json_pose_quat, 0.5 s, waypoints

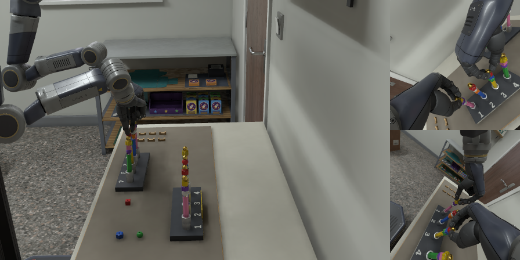R 412 -27 938, 0 0 -100, 13 99 0, 6, tips 15 36 124, 24 56 125, 6 57 125, -10 40 64, -21 39 58. L 411 84 939, 0 0 -100, -99 13 0, 4, tips 16 -37 124, 24 -56 126, 6 -57 125, -10 -41 62, -21 -40 56. Base. Camera 631 -1271 1462, -1 92 -39, 100 0 -3
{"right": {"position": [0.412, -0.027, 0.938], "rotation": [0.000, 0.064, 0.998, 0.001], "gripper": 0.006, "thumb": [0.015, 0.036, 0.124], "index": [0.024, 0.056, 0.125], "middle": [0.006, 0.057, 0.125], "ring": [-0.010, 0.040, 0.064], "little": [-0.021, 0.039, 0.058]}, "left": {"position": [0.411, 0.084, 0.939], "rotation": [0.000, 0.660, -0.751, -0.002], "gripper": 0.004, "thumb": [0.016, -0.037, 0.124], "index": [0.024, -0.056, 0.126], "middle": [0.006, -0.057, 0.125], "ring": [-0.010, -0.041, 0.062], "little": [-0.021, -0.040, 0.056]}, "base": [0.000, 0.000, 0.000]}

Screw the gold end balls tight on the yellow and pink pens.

{"right": {"position": [0.412, -0.026, 0.938], "rotation": [-0.001, 0.502, 0.865, -0.003], "gripper": 0.000, "thumb": [0.016, 0.048, 0.120], "index": [0.023, 0.049, 0.122], "middle": [0.005, 0.050, 0.122], "ring": [-0.010, 0.040, 0.059], "little": [-0.020, 0.040, 0.055]}, "left": {"position": [0.412, 0.084, 0.938], "rotation": [0.001, 0.257, -0.966, -0.001], "gripper": 0.000, "thumb": [0.016, -0.049, 0.120], "index": [0.022, -0.048, 0.123], "middle": [0.006, -0.049, 0.122], "ring": [-0.010, -0.041, 0.058], "little": [-0.021, -0.040, 0.052]}}
